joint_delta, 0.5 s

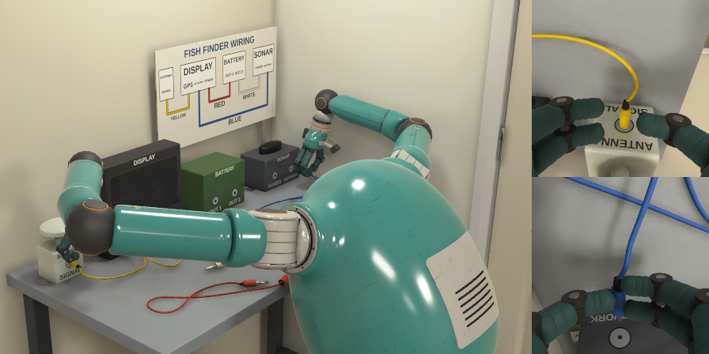R joints 64 89 -26 74 93 -85 -88, 561 -529 39, 21 10 -97, -2 99 10, 5, tips 0 -13 130, 12 8 131, -12 9 132. L joints 109 85 -72 102 94 -76 -47, 574 295 75, 25 -9 -97, 1 100 -9, 25, tips 0 21 130, 12 -21 131, -12 -20 130. Torso joints 361. Base. Camera -749 1293 869, 59 -73 -35, -78 -63 1

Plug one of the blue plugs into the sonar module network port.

R522485493484480495499495t500515490i500487492m500486492 L501500500500501500500499t500500500i500500499m500499500
